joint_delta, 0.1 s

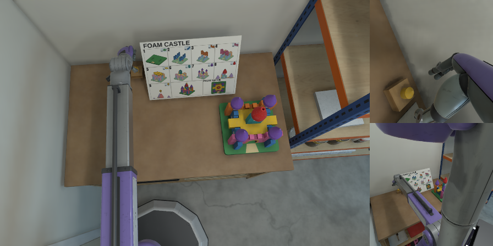R joints 21 86 277 -3 -45 -27, 868 -323 931, 0 -34 -94, 100 1 0, 71, tips 15 5 122, 24 90 123, 6 90 123, -9 32 79, -18 32 70. Torso joints 680. Base. Camera 212 -282 2004, 25 -12 -96, -44 -90 0

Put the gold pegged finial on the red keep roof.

R501495500501505499501t500500500i500500500m500500500r500500499l500500501 B500500500
